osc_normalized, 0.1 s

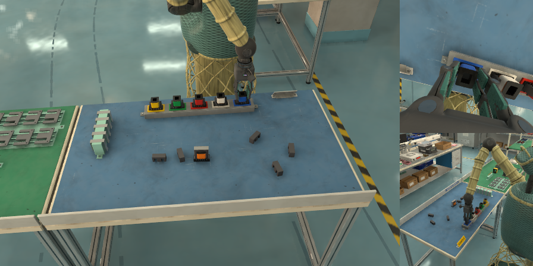R 512 -7 88, 1 -1 -100, -9 -100 1, 41. Base. Camera 1687 -350 1027, -71 8 -70, 15 99 -4

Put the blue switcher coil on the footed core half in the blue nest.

[0.000, 0.000, 0.000, 0.000, 0.000, 0.000, 0.13, 0.000, 0.000, 0.000]
